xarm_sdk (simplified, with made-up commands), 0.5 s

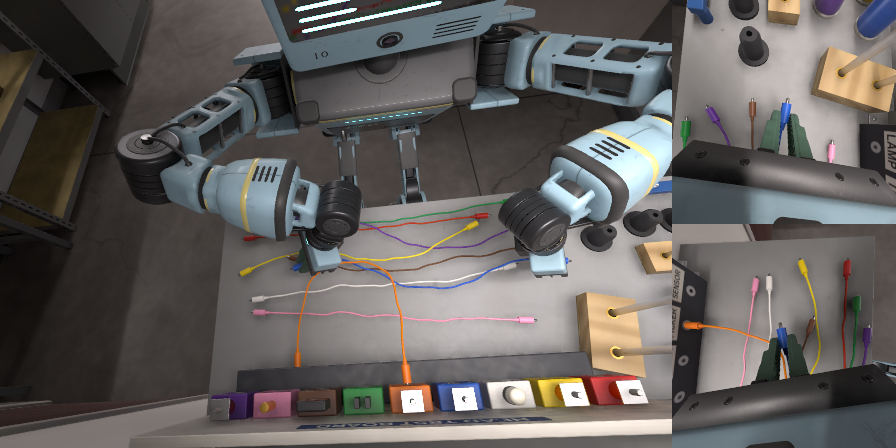R 472 -197 90, 13 -48 -87, -97 -26 0, 12. L 504 294 79, 7 51 -86, 99 -17 -1, 12. Base. Camera 676 -50 734, -41 -10 -91, 5 99 -14
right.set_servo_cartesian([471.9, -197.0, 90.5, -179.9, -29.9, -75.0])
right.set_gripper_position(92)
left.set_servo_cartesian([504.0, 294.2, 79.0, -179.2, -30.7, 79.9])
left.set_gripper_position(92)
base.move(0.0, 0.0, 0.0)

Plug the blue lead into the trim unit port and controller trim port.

right.set_servo_cartesian([449.6, -131.9, 132.4, -180.0, -29.5, -54.8])
right.set_gripper_position(0)
left.set_servo_cartesian([455.9, 273.0, 105.5, -178.7, -30.7, 58.8])
left.set_gripper_position(0)
